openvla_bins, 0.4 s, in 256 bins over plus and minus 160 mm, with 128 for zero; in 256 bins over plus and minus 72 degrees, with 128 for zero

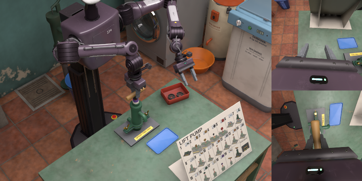R 0 19 1756, 3 71 71, 67 51 -54, 23. L 308 -52 1917, 40 91 7, -84 40 -36, 57. Base. Camera 1547, -3 -70 -71

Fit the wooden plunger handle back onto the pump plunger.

128 125 124 128 128 128 21 128 129 128 128 128 128 132 128 128 128
